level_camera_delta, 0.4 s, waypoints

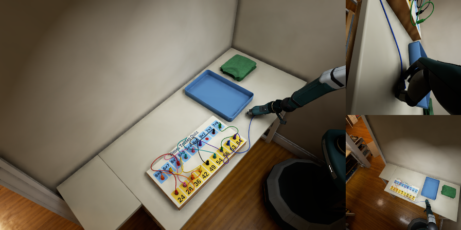R 408 1097 824, 3 87 48, -100 -1 7, 5, tips 18 32 106, 18 62 108, 6 43 75. Base. Camera 1098, -6 79 61, 100 8 0

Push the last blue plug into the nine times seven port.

R497500502535475501499t500502500i500498500m500500500 B500500500
